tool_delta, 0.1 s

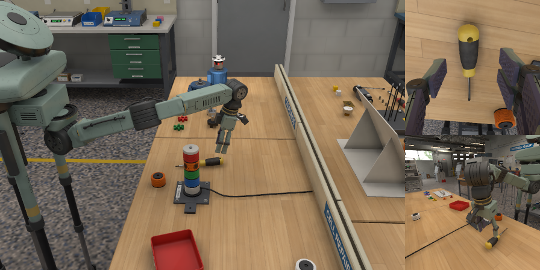R 59 749 1245, -24 97 -3, 12 -1 -99, 60. Base. Camera 848, -1 49 87, 100 2 0

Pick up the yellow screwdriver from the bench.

R490494506501500501500 B500500500
